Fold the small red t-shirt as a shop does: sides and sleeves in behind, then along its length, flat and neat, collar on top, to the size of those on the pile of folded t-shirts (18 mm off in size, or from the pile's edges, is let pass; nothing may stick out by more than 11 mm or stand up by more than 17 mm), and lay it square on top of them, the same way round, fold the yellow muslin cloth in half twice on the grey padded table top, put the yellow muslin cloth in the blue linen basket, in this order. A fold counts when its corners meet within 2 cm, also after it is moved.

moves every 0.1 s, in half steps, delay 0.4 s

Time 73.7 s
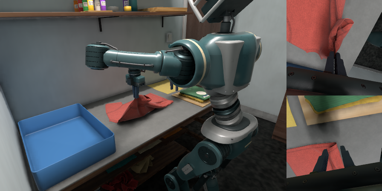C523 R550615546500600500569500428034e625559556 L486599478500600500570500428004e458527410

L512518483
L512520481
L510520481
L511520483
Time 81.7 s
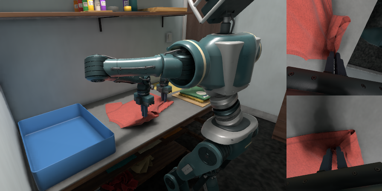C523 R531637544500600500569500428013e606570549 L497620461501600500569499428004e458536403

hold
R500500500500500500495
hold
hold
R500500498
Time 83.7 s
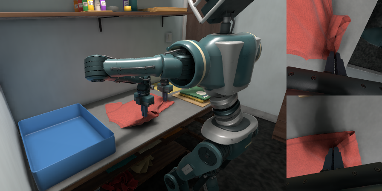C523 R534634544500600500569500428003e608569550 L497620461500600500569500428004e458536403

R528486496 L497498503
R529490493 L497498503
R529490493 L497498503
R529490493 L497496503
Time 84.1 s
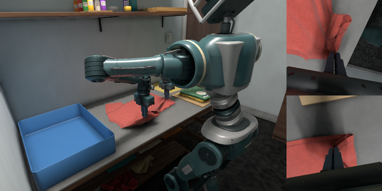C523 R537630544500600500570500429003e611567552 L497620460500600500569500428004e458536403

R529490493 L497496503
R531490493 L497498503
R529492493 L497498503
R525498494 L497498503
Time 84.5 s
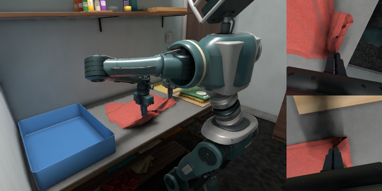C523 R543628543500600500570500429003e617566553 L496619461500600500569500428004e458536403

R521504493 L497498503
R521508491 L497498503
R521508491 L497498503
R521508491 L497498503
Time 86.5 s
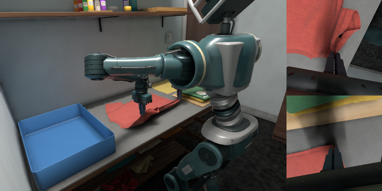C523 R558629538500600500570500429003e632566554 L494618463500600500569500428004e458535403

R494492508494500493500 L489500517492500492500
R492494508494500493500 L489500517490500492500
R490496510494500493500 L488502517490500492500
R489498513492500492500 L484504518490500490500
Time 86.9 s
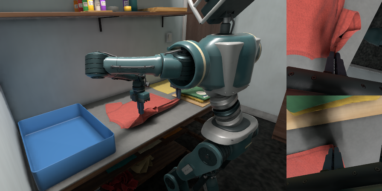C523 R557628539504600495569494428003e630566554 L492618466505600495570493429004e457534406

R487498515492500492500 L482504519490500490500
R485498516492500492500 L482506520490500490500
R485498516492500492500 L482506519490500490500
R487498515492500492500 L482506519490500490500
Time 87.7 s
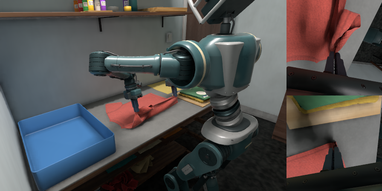C523 R552627544516597484568478430003e619565554 L485619474519596480567472431004e457535418

R485508516492500492500 L484520518490500490500
R487508513492500492500 L483520516490500490500
R490510510492500492500 L486520511490500492500
R492512510492500494500 L492520508492500494500e509514531
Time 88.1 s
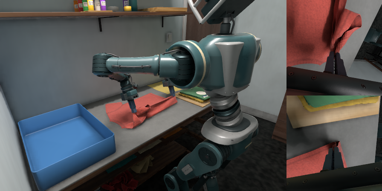C523 R549628548523595477566468432003e612566553 L481623478527592472564461434004e458539425

R494512508495500495500 L492520508495500495500
R494512508495500495500 L492520508495500495500
R494514508495500495500 L492520508495500495500
R494512508494500493500 L492518508495500495500
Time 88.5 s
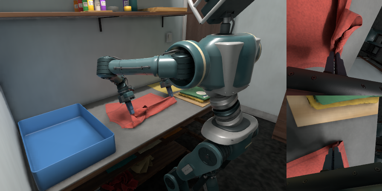C523 R546630550528592471564460434003e604566551 L479626481533588466562452437004e460543433

R494512508494500493500 L491520506495500495500
R494510508497500495500 L491518506495500495500
R497506505 L495510505
hold
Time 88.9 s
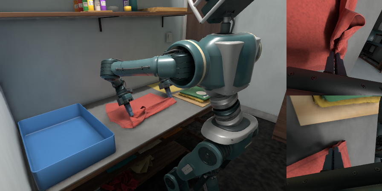C523 R544633552532589466562454436003e597567548 L477631483537585462559447440004e462547439

R500500502500500500500
hold
hold
hold
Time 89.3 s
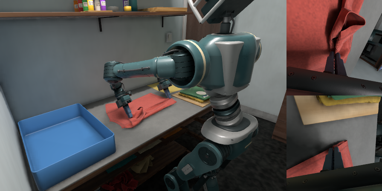C523 R543635553535587464560450437003e591567544 L475634485540582460558443441004e464551443

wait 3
R500502498495500497500
R499502496493500495500
R499502496494500493500 L500502500498502498500
R500502498494500493510
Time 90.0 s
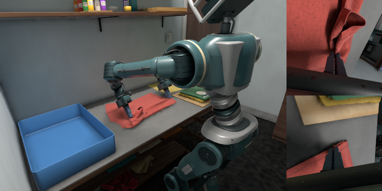C523 R543635553535587464560450437003e591567544 L475634485540582460558443441004e464551443

R498500498495500497506 L502500502
R498496500500500500508
hold
R498496502500500502508
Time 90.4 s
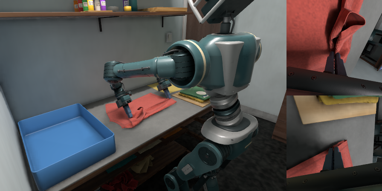C523 R543635553537584461558446439003e587568542 L475634485540582459557443441004e464551443

R498496500500500502500
R498496502502500502500
R494498508508500506500 L497500503
R487496513513500513503 L493498504
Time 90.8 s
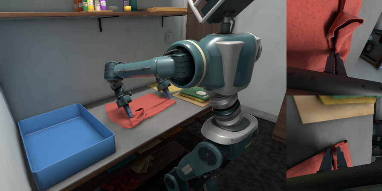C523 R543635553538583460558444440013e585567541 L476634485540582458557442441004e464551444

R485496516516500517500 L493498504
R486496518516500515500 L493498504
R484496518516500515500 L493498504
R483496516516500515503 L493498504
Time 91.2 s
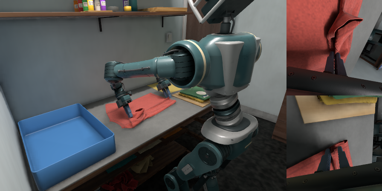C523 R542634554536585462559448439020e587567542 L475634485540582459557443441004e465551444

R487490513515500513500 L493496504
R490482510511500512500 L493496506
R492480510510500510500 L493500506
R492480508510500510504 L493504504
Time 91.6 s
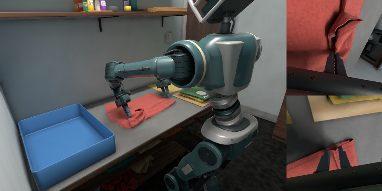C523 R538633557525593473565463433023e593565547 L474634486540582458557442441004e465551445

R492480508508500508500 L492504502
R492478508508500508500 L494502501
R492478510510500510500 L495504503
R492478510510500510504 L493504504
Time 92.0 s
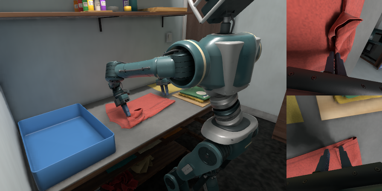C523 R536630560517597482567476430026e599563550 L472633487540582459557443441004e466552446

R492478510510500510500 L493504504
R490480509508500508500 L495504503
R495488505505500505500
R498496500
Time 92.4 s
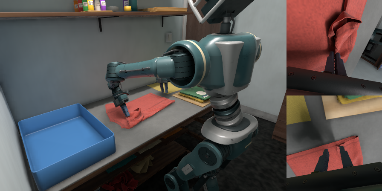C523 R534625562509599490569486429030e602561552 L471634488540582459557443441004e466553447

hold
hold
hold
L496500501500500502500
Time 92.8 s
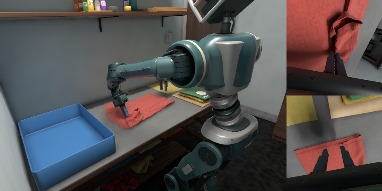C523 R533621563504600496569494428034e605559553 L470635488540582459557442441004e467553448

L495502503503500505500
L495502505505500505500
L497502505507500505500
L497502505507500505500
L495500503505500505504
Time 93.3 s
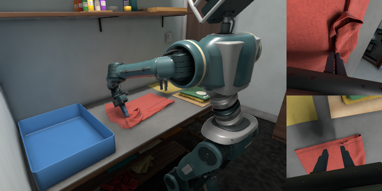C523 R533621563504600496569495428034e605559553 L469635488539582459557443441004e467553448

L497498503503500505500
L498498500503500503507
L500498500502500502500
L500498500502500502507
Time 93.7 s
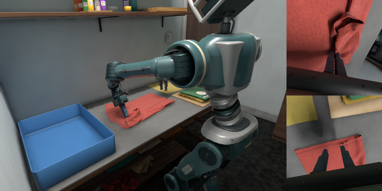C523 R533621563504600496569495428034e605559553 L468635489536586463559449438005e466552446

L502498500502500502500
L500496500503500503500
L497490503508500506500
L495482505513500511500
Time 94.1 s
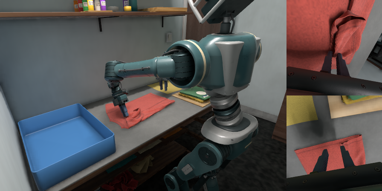C523 R533621563504600496569495428034e605559553 L468635490534587465561451437017e465551445

L495478507513500513500
L495478507513500513500
L495478505513500513500
L494476508513500513504e491472479
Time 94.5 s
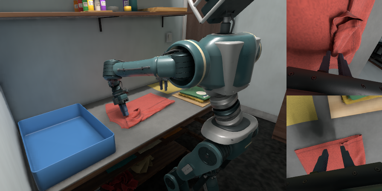C523 R533621563504600496569495428034e605559553 L467633490530590469563457435020e464549443

L493478516513500513500e495474487
L495480522513500511506e496476493
L497482523513500511500e499480494
L495480524513500511500e499484494
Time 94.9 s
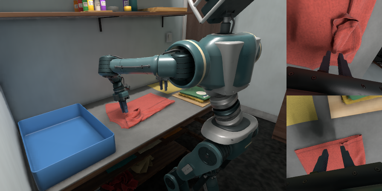C523 R533621563504600496569495428034e605559553 L466628491520596479566471431020e461543437

L495480524513500511500
L496480526513500511504
L496480526511500512500
L495482524510500510500
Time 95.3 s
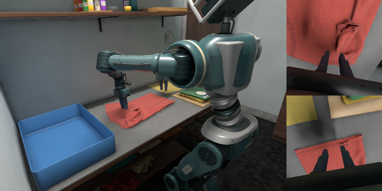C523 R533621563504600496569495428034e605559553 L465624496511599488569484429026e460538434

L497490513508500506500
hold
hold
L500500500
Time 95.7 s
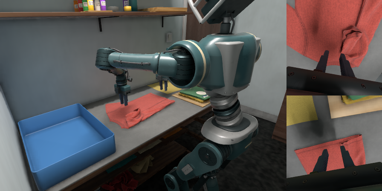C523 R533621563504600496569495428034e605559553 L464619501502600497570497428030e460534434

L500500500500502500500
L506500501500508500500
L512502499500516500500
L516502498500522500500
L518502498500526500500
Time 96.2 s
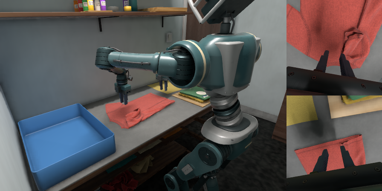C523 R533621563504600496569495428034e605559553 L464618502500600500570500428030e460534433

L520502498500528500500
L524502499500530500500
L524502499500532500500
L526502498500534500500
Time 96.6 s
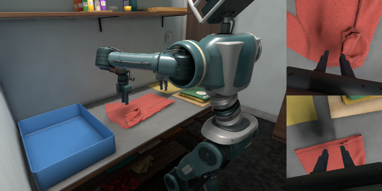C523 R533621563504600496569495428034e605559553 L466619502500600500561500421030e460534434

L526502498500536500500
L526502498500536500500
L526502498500536500500
L528504498500536498500
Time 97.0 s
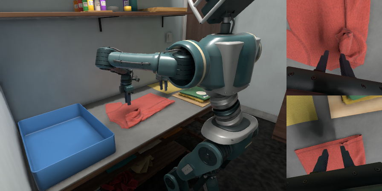C523 R533621563504600496569495428034e605559553 L471619502500600500542500409030e460534434

L528504498500536498500
L526502498500534500500e505492513
L524502499500532500500e505490513
L524502499500532500497e501502506
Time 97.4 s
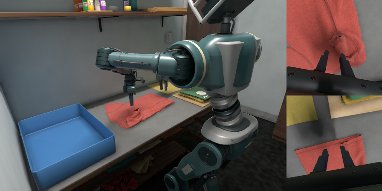C523 R533621563504600496569495428034e605559553 L477620501500600500515500401030e460534435

L522502497500530500500e501502506
L518502498500526500500
L516502500500522500500
L515502501500518500500
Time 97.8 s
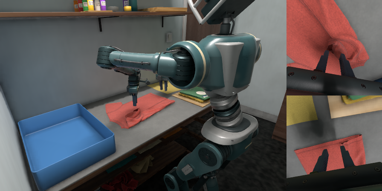C523 R533621563504600496569495428034e605559553 L483620501500600500489500401030e461533437

L508508498500510500500
L502516500
L500522500
L500526500
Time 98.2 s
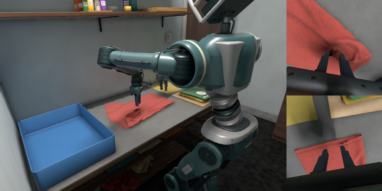C523 R533621563504600496569495428034e605559553 L487621501500600500469500405027e461533438

L500528498
L500526500
L500522500
L500518500
